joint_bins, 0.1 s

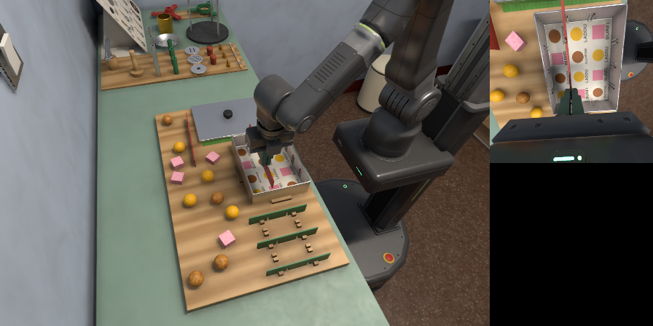R joints -15 32 98 -3 51 107, 494 40 112, 0 -5 -100, -100 0 0, 2. Torso joints 427. Base. Camera 721 536 749, -21 -61 -77, -96 28 3

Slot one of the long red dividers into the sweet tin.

127 129 128 128 127 129 8 128 128 128 128
